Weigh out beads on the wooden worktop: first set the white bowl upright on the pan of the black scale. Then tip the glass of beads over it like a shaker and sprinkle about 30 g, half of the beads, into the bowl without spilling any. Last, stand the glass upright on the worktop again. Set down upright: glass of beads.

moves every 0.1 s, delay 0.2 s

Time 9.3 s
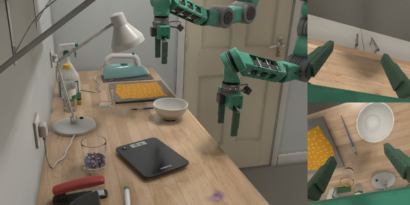C521 R508584601500600500523500403104e578545660 L569631533500600500523500403104e648586582

hold
B500504496
B499514484
B497527469
B497540455
B497549445
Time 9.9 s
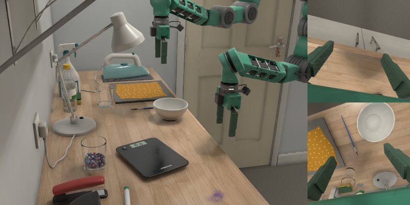C521 R508584602500600500520500402104e579545659 L567632532500600500520500402104e648586579

B497557436
B496561432
B496561431
B497558434
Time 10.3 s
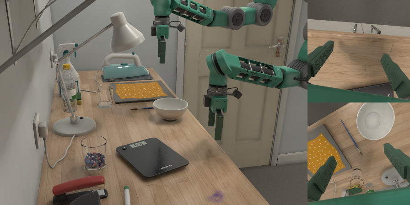C521 R509584604500600500503500400104e588545649 L554632524500600500503500400104e643586559

B498552441
B498543451
B498531464
B498519479
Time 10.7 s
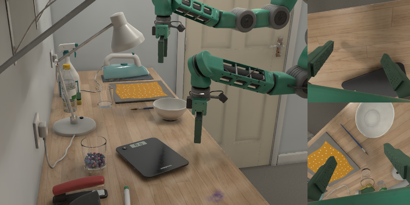C521 R510584606500600500483500401104e597545634 L539631518500600500483500401104e632586535

hold
hold
hold
hold
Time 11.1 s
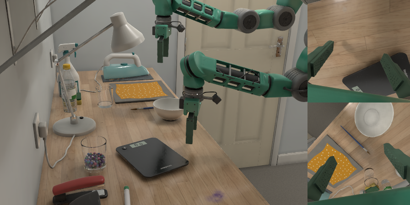C521 R510584606500600500478500402104e599545628 L535631517500600500478500402104e627586527

hold
hold
R499485493497494503500 L501491510499508502460
R499469486493487506500 L502481520498516503460
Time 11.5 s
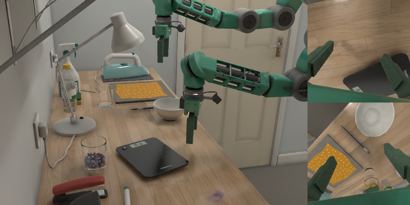C521 R510584606500600500478500402104e599545628 L535631518500600500478500402104e628586527

R499461484492485508500 L502477525498519503460
R499464484492485508500 L501478525498520503500
R499462483492484508500 L502478525498520504500
R499462483492484508500 L502478526498519504460
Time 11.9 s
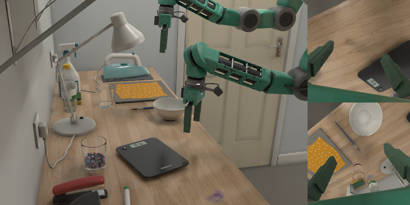C521 R510572601492599490496490401104e600544628 L536624526496600498458496410102e630585528

R499463483492485508500 L502478525498519503460
R499463483492485507500 L501477525498520503464
R500462483492485507500 L502477526498520503500
R500462484492485508500 L502478526498519504500
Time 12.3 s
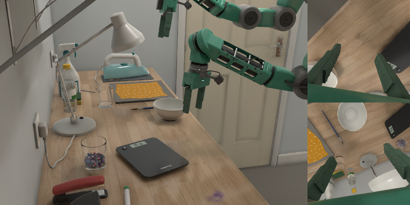C521 R510556594484596476520479404104e600541628 L536614536489599496434490426068e631584528

R500462484492485508500 L502477526498519504500
R500461483492485508500 L502477526498520503500
R500462483492485508500e495484501 L501477526498520503500e497498501
R501464484492486507500e498490501 L502478527498520503500e496495502
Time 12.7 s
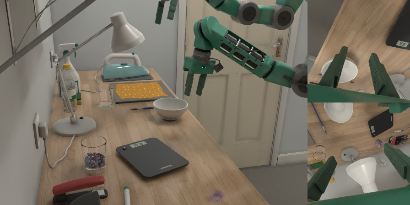C521 R510540587481590461543472414104e598536629 L537605547483598497416484448045e631582528

R501477491495491504500e496490501 L502477527498519504500e497497502
R500492497 L502477526499519504500
L502478526498520503500
L502477527498520503500
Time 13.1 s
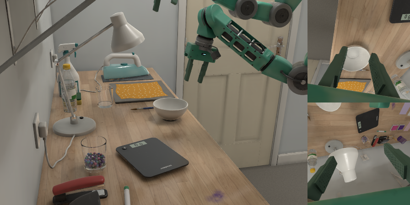C521 R510528581481585451559470425104e596531629 L538595559477597500406477475045e629580529

L502477527498520504500
L503477527498519504500
L503477526498519503500
L502478525499518503500
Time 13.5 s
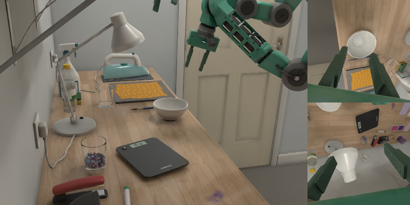C521 R510528581481585451559469425104e596531629 L539585570472596504404472504045e626578531

L501487515499512502500
hold
L500500500
L500500500
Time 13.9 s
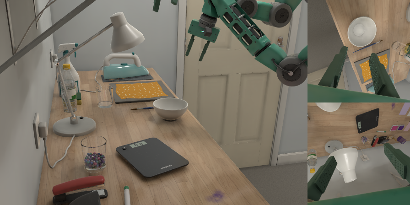C521 R510528581481585451559470425104e596531629 L539578578470595508408469525045e623575534

hold
R500503499e500504499 L500503500e502501499
R500509499e501509500 L500509500e502506499
R500516500e502515500 L500516500e503512498
R500518500e501516500 L500517500e502515499
